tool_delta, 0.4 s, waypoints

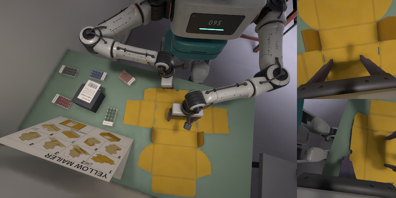R 129 729 336, 27 96 -1, -12 3 -99, 0. L 166 746 153, -1 100 -7, -100 0 9, 109. Base. Camera 1501, 0 94 34, 100 0 0

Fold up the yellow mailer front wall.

R509544460498516496500 L498499516500499501501 B500500500
